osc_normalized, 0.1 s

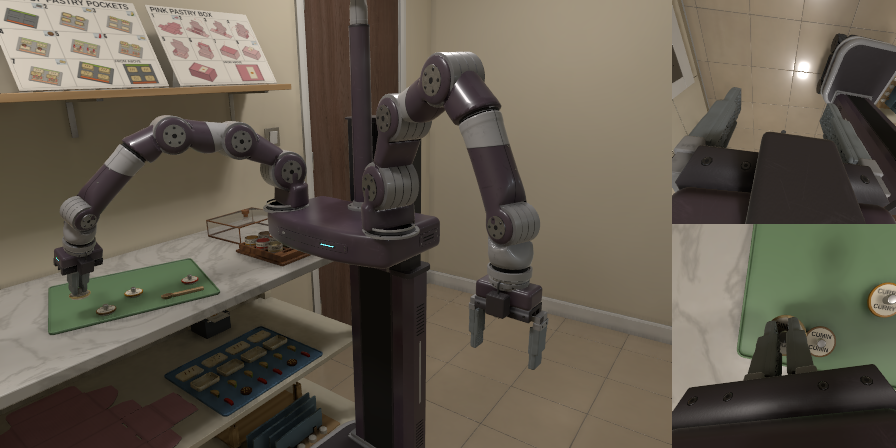R 569 -406 86, 5 -42 -91, -100 -9 -1, 12. L 174 528 97, 0 0 -100, 0 -100 0, 94. Base. Camera 885 858 542, -67 -69 -27, -71 71 -4

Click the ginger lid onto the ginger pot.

[-0.148, -0.002, 0.024, -0.003, 0.004, -0.165, 1.00, 0.000, 0.000, 0.000, 0.000, 0.000, 0.000, -1.00, 0.000, 0.000, 0.000]
